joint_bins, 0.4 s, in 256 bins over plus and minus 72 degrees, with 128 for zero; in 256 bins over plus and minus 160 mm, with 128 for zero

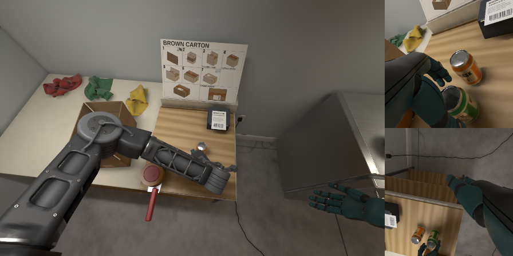R joints -25 40 43 137 86 -99 131, 349 -333 1128, 42 85 -31, -6 -32 -95, 30, tips 56 103 75, 27 143 97, 5 153 102, -18 145 97. L joints 75 10 -113 104 45 -98 142, 412 6 902, 1 -1 -100, -78 -63 0, 74, tips 15 -2 125, 24 -91 126, 6 -92 126, -10 -40 66. Torso joints 452. Base. Head 10 62. Camera 223 11 1598, 46 8 -88, 17 -98 0

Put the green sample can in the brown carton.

128 128 128 128 128 128 128 78 128 128 128 128 128 128 128 128 128 128 128 128 125 127 126 124 126 131 129 196 128 128 128 128 128 128 128 128 128 128 128 128 128 128 128 128 128 128
